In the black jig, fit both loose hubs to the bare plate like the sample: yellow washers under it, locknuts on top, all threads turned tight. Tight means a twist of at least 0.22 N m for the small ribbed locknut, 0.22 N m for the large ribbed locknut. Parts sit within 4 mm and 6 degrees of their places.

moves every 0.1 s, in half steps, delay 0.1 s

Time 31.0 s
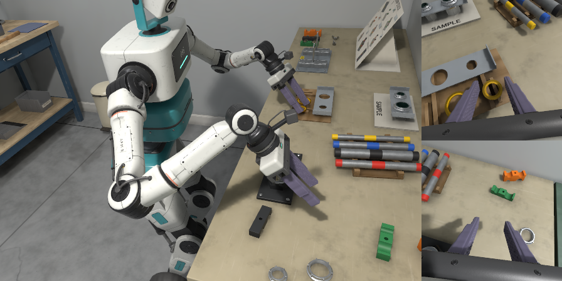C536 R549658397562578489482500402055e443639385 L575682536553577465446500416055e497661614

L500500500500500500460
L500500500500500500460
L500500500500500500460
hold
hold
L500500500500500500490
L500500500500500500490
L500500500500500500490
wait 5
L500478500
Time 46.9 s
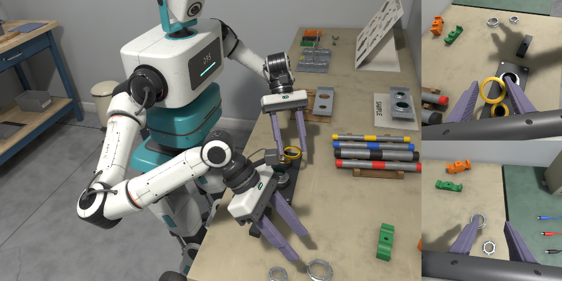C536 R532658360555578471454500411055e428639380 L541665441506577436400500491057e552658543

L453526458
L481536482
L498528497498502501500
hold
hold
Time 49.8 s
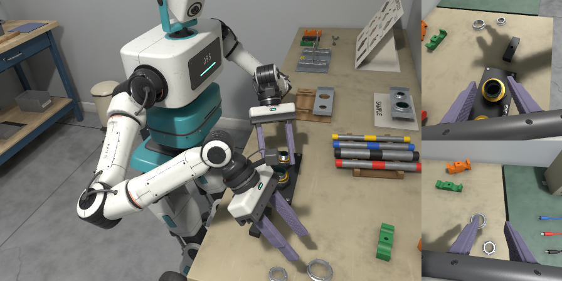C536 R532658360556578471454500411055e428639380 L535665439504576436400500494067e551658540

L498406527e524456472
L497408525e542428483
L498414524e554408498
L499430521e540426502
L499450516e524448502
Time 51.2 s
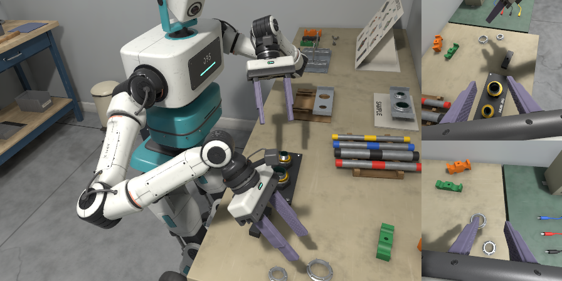C536 R532658360556578471454500411055e428639380 L534638447504577436400500494067e563636537

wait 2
L501502502
L506506505503496500500e505492506
L517516512510488503500e511480511
L533526523516480505500e516464518
L548532536522470506500e523456533
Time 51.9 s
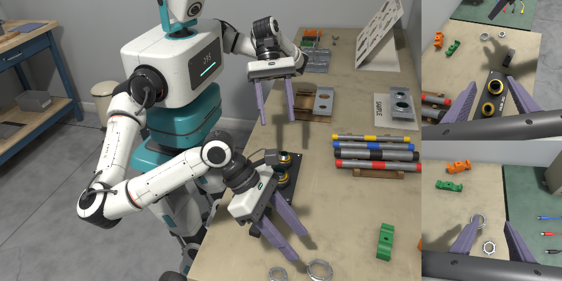C536 R532658360556578471454500411055e428639380 L537640449507580440401499488067e565632540

L566536550526460508500e525440542
L583538565527448509500e524428550
L599532582527434509500e521420560
L612522603526422510500e515418572
L619510621521412511500e504414578
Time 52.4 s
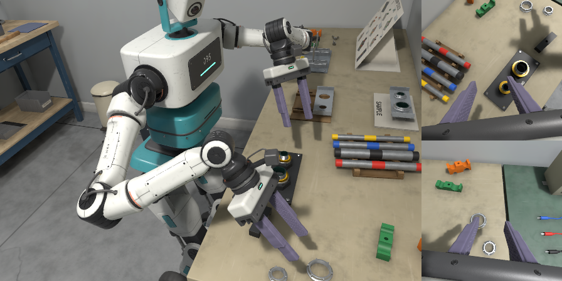C536 R532658360556578471454500411055e428639380 L558650467522592468418500442067e570613555

L617496635519402511500e497412584
L608484646511394511500e486416589
L595474652505390509500e475424592
L579468654499390508500e467434591
L561466647495390509500e462448588
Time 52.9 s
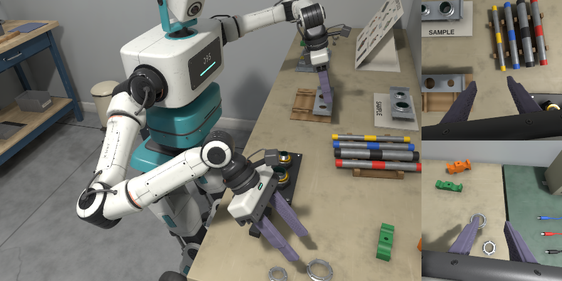C536 R532658360556578471454500411055e428639380 L588647505524597503501503400067e566592580

L544468635490396510500e458462583
L528472620487404513500e456474577
L515476605486414511500e461484563
L508482585487426510500e465490553
L502488564487440510500e470496543
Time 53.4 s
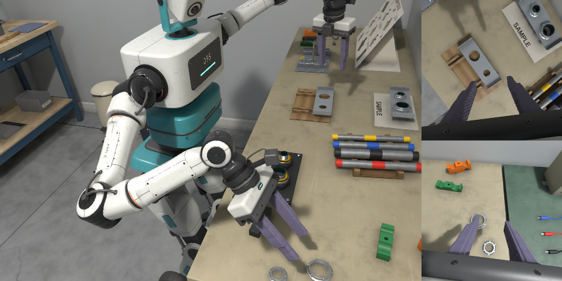C536 R532658360556578471454500411055e428639380 L597639538507600506580498440067e554586600

L501492547489454509500e477502533
L499494531495468506500e485502519
L498498517498484504500e492500509
hold
hold
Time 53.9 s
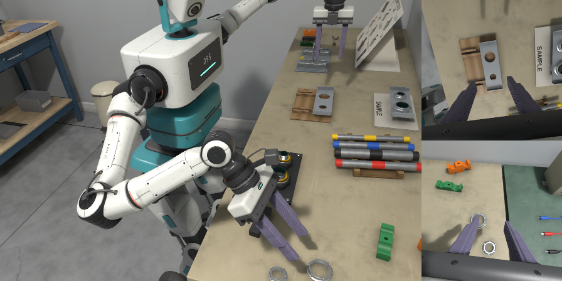C536 R532658360556578471454500411055e428639380 L596637548500600500595500468067e550586605

L502518499500500500519
L500538500
L500554500
L500560500
L500564500
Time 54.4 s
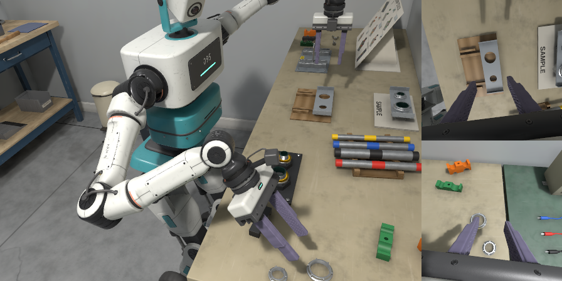C536 R532658360556578471454500411055e428639380 L597646548500600500595500468077e551590607

L501564502
L500564500
L500564500
L500564500e501510502
L501564502
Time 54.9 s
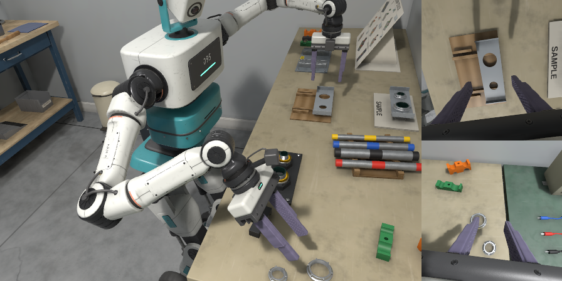C536 R532658360556578471454500411055e428639380 L597664548500600500595500468086e551595608

L500562500
L498562501
L500556500
L500550500
L500540500
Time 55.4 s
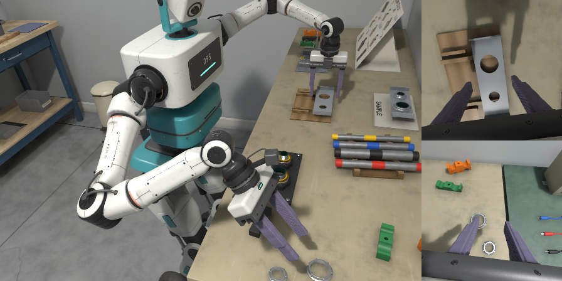C536 R532658360556578471454500411055e428639380 L597680548500600500595500468086e553599607

L500530500
L500516500
hold
hold
L500498500502500499460
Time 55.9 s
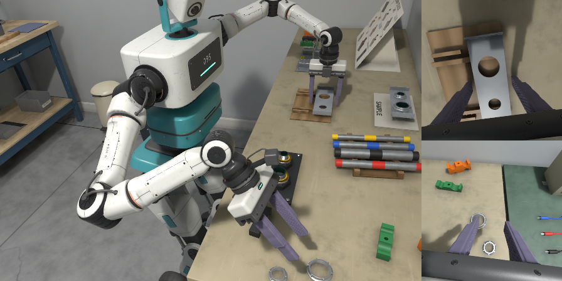C536 R532658360556578471454500411055e428639380 L597686548500600500595500468086e553600607

L500500500502500499460
L500500500500500500460
hold
L500500500500500500460
L500500500500500500490
L500500500500500500490
L500500500500500500490
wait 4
L500476500
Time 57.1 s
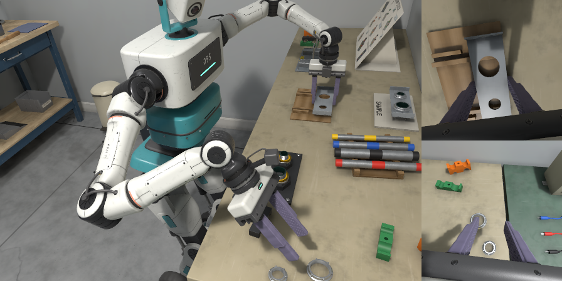C536 R532658360556578471454500411055e428639380 L597686548500600500595500468067e553600607

L499450498
L497422490500508500500
L488410479500518500500e499470493
L474434454500540500500e508468481
L462468431500562500500e518476468
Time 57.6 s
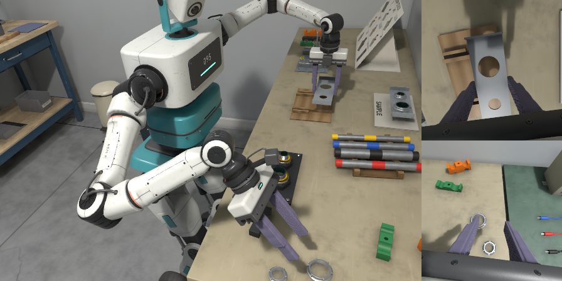C536 R532658360556578471454500411055e428639380 L595669545501600500591500459067e553595606

L453490420500572500500e525482458
L451496417498574501500e527486454
L452498418498574501500e528484445
L452500418500574500500
L452498418500574500500
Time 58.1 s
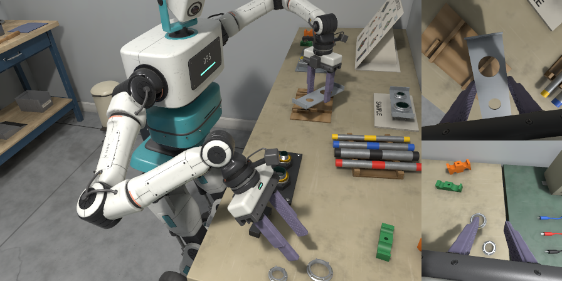C536 R532658360555578471454500411055e428639380 L582667523500600501544501410067e560590592

L452498418498572501500
L452498418498572501500
L453498417498574501500
L453498417498574501500e515490425
L453498420498572501500
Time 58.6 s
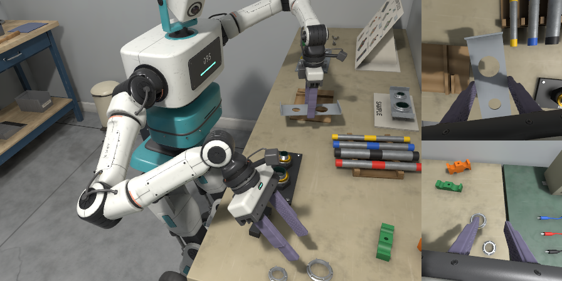C536 R532658360555578471454500411055e428639380 L569667501500600501475500403067e566588572

L453498420499572498500
L452498418499574498500
L452498418498574501500
L452498418498574501500
L453498420498574501500
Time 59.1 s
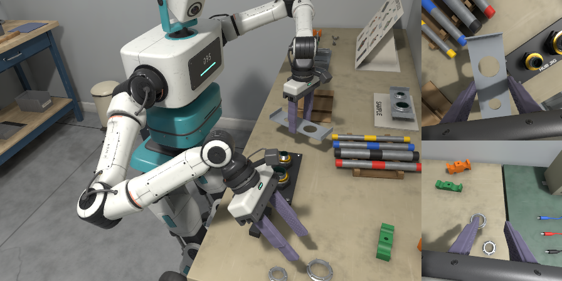C536 R532658360555578471454500411055e428639380 L556667478500600500419500442067e567589549

L453498420500572500500
L452500418500572500500e479506415
L453500417497574500500e473504417
L455502419497574500500e472514421
L456510427498566501500e471522426
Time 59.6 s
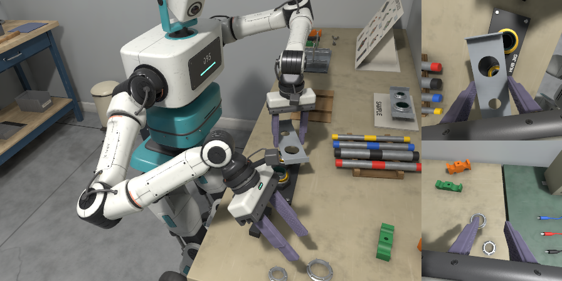C536 R532658360555578471454500411055e428639380 L543668456500600500400500508067e561592526

L472526454500542500500
L491538482499516498500
L502528499497504500500
L501510502
hold
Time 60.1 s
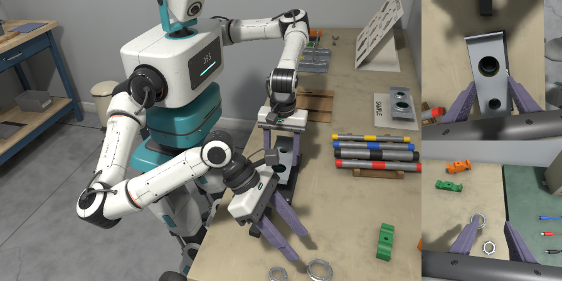C536 R532658360555578471454500411055e428639380 L538674448500600500406500534067e559596520

hold
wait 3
L501496502
hold
hold
hold
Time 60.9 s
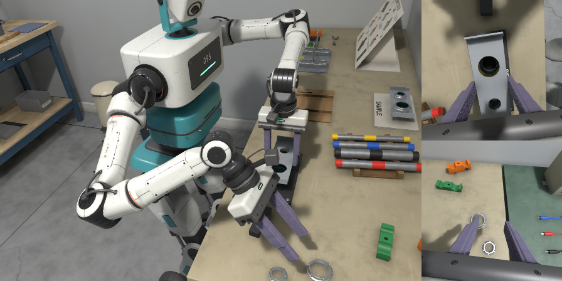C536 R532658360556578471454500411055e428639380 L538674448500600500406500534067e559596520

L498506501
L498512501500498500500
L498518501
L500520500
L500520500
L500518500
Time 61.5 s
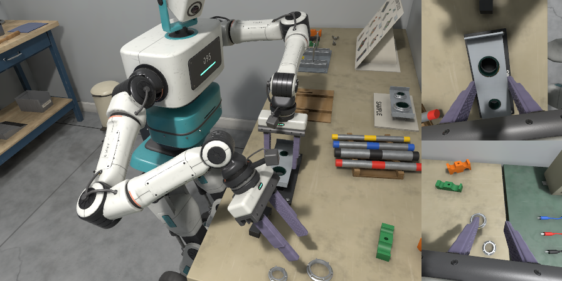C536 R532658360556578471454500411055e428639380 L538678448500600500406500533067e559599519

hold
hold
L500500500
hold
L500502500500500500512
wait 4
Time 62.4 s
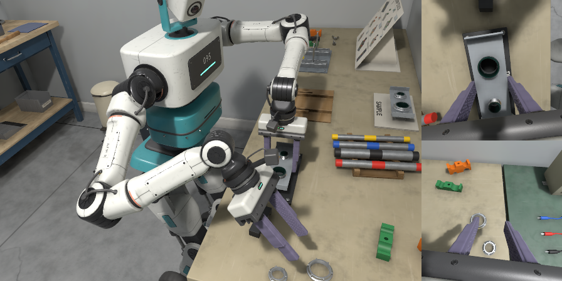C536 R532658360556578471454500411055e428639380 L538680448500600500406500533079e559600519

hold
hold
hold
L500476500
L501450502500498500490
L511436511494492502500
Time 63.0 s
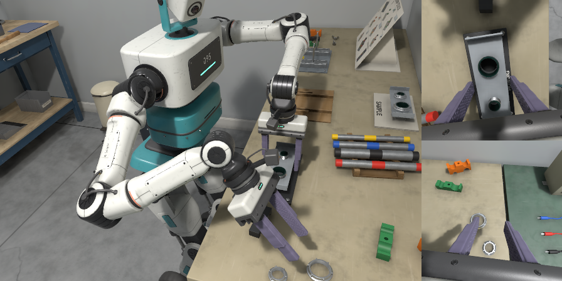C536 R532658360556578471454500411055e428639380 L538675448500600500406500533079e559597520

L521438524488482504500
L531456534481474505500
L534478537478472504500
L537490537478470504500
L539492538478470504500
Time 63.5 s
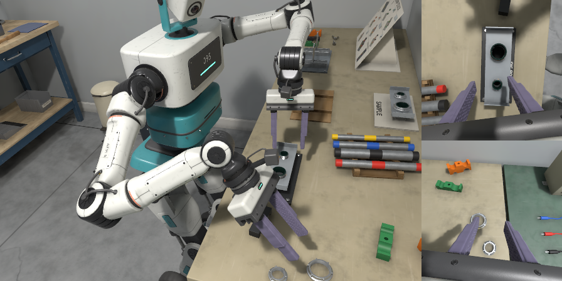C536 R532658360556578471454500411055e427639380 L546665457498598482401500510069e567593541

L539492538478470502500
L538490539477470500500
L539490538478470497500
L541490539478470497500e495500585
L543490540479470496500
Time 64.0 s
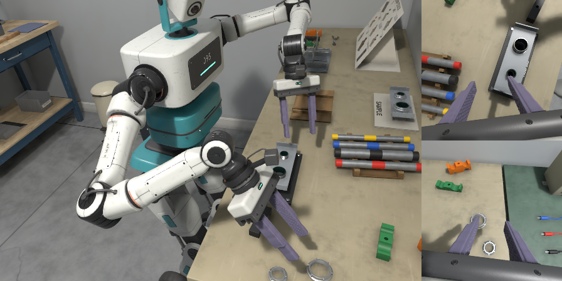C536 R532658360556578471454500411055e427639380 L557663467507592461402500482069e569594566

L543488540478470494500
L542490541479470493500
L541490539481472492500
L535492531484476492500
L526494523488482494500
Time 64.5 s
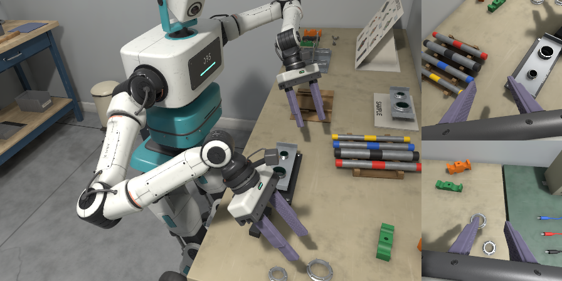C536 R532658360556578471454500411055e428639380 L568660478525582449410500456069e565598586

L513496513
L504500505
L500500500500500500500
hold
L500500500
R500500500500498500500
R501502502497496502500
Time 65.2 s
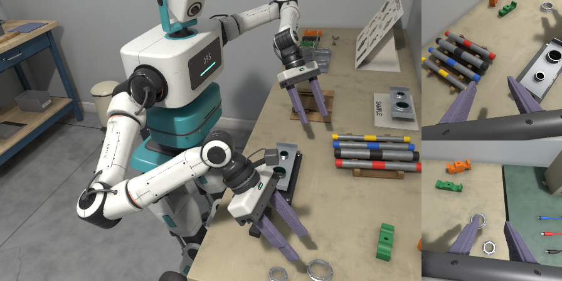C536 R532658360556578472454500411055e427639380 L570659479528580447412500453069e564599589

R502506503495490506500
R505508506495484509500
R503508508493478511500
R505512509490474513500
R506512511488468517500
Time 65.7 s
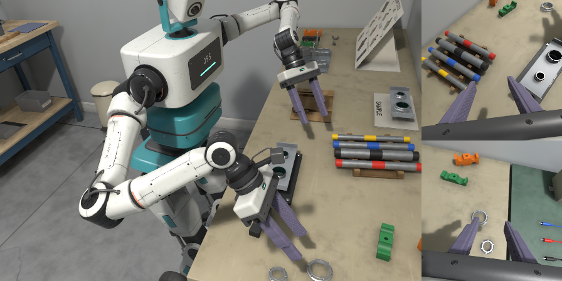C536 R533660361553581475470491405055e430638379 L570659479528580447412500453069e564599588

R505514514486462518500
R505516514485458519500e515486493
R505516514483454521500e519482492
R504514515483450523500e522482493
R501514514483444523500e522482493
